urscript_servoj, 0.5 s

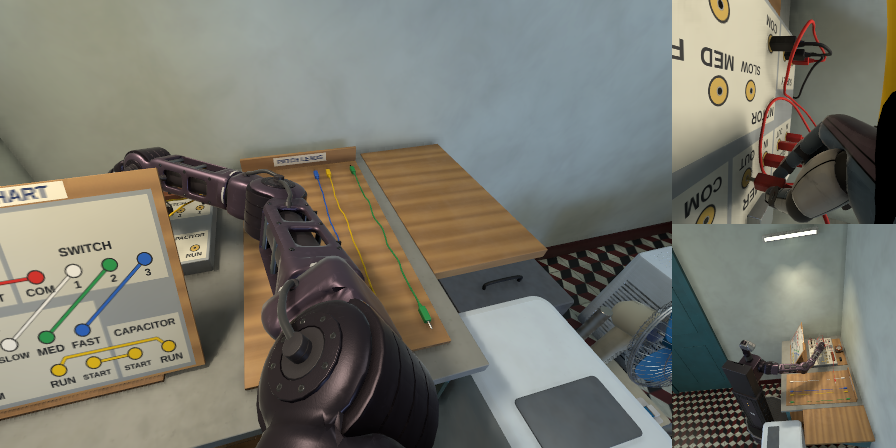R joints 55 61 -44 59 -91 38 97, 630 -497 69, 57 -47 -68, 67 75 4, 1, tips 12 29 104, 13 49 105, 6 38 53, -9 36 47, -18 35 43. Torso joints 576. Base. Head -80 42. Camera 65 -85 484, 13 -73 -67, -98 -17 0
servoj([0.9663, 1.0672, -0.7707, 1.0319, -1.5858, 0.6563, 1.6962])
rq_move(251)
set_thumb([0.012, 0.029, 0.104])
set_index([0.013, 0.049, 0.105])
set_middle([0.006, 0.038, 0.053])
set_ring([-0.009, 0.036, 0.047])
set_little([-0.018, 0.035, 0.043])
set_torso([0.576])
set_base([0.000, 0.000, 0.0000])
set_head([-1.3961, 0.7337])

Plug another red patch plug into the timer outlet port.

servoj([0.9362, 1.0507, -0.7613, 1.0003, -1.5572, 0.6340, 1.6473])
rq_move(255)
set_thumb([0.016, 0.057, 0.091])
set_index([0.019, 0.021, 0.090])
set_little([-0.018, 0.034, 0.043])
set_base([0.000, 0.000, 0.0001])
